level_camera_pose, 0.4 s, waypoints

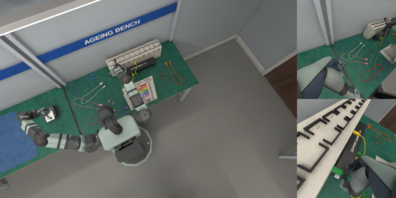R -242 1599 792, -48 87 15, 86 44 25, 0, tips 13 30 91, 16 42 92, 6 38 53, -9 36 46. L -736 1378 301, 78 59 -19, 23 -55 -80, 60, tips 12 11 103, 13 -88 104, 5 -37 62, -8 -34 55. Base. Camera 2523, 2 95 30, 100 -2 0
R440900448452587515586544525000t500500500i500500500m500500500r500500500 L316845325578559481523445420060t500500500i500500500m500500500r500500500 B500500500

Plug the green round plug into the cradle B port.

R440900448452586515586544525008t502493500i499513500m500498508r500499507 Lt500499500i499499499
